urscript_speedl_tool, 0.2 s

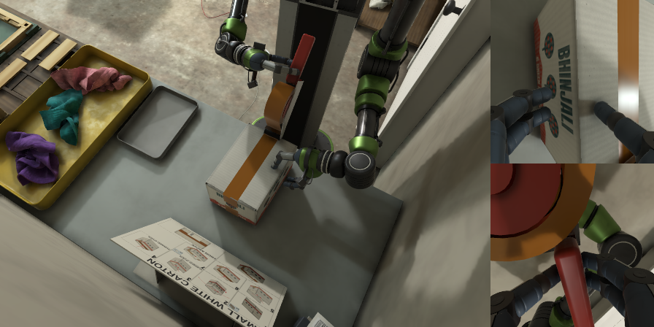R 133 737 639, 92 -3 -38, 31 63 71, 16, tips 0 -17 144, 12 15 147, -12 17 146. L 103 915 408, -57 82 8, -66 -51 56, 44, tips 0 32 146, 12 -30 147, -12 -30 147. Base. Camera 1062, -1 90 44, 100 1 0

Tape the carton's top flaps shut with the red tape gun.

speedl(in_tool([-0.043, 0.062, 0.015, -0.03, 0.04, -0.28]), a=5) # right
rq_move(254) # right
set_thumb([0.000, -0.004, 0.007]) # right
set_index([0.000, -0.011, -0.007]) # right
set_middle([0.000, 0.000, 0.000]) # right
speedl(in_tool([0.001, -0.004, -0.001, 0.00, 0.00, 0.00]), a=5) # left
rq_move(195) # left
set_thumb([0.000, -0.005, -0.001]) # left
set_index([0.000, 0.000, 0.000]) # left
set_middle([0.000, 0.000, 0.000]) # left
set_base([0.000, 0.000, 0.00])
